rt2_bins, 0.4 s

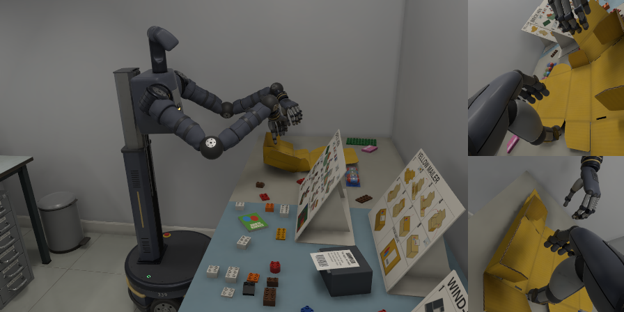R 586 -89 169, 14 6 -99, 15 99 8, 78, tips 15 0 124, 21 93 125, 4 93 125, -13 94 122, -28 94 108. L 670 154 166, 25 -25 -94, -35 88 -33, 56, tips 15 -12 124, 21 -82 125, 4 -83 125, -13 -83 122, -27 -82 109. Base. Camera 549 -1775 726, -9 93 -36, 100 8 -5

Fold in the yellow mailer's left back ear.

0 147 169 82 119 151 135 25 128 125 128 128 131 128 128 131 128 128 131 128 128 130 127 177 151 87 84 108 150 171 128 119 127 128 133 128 128 131 128 128 130 128 128 129 128 128 128 128
